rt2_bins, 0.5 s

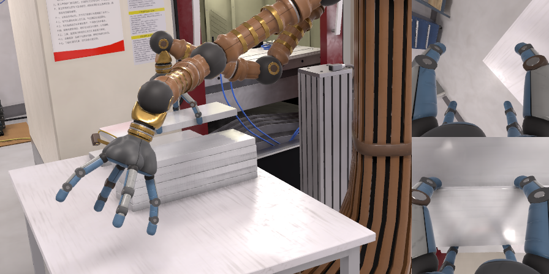R 648 193 210, 0 0 -100, 99 -11 0, 195, tips 0 -116 173, 111 -8 175, -7 107 177, -107 9 177. L 586 998 225, 35 45 -82, 53 -82 -22, 195, tips 0 110 179, 110 0 179, 0 -110 179, -110 0 179. Camera 121 2116 747, 19 -94 -29, -98 -18 -7

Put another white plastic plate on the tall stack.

0 80 203 119 128 128 128 8 128 128 128 128 128 128 128 128 128 128 128 128 128 128 128 128 128 128 0 128 128 128 128 128 128 128 128 128 128 128 128
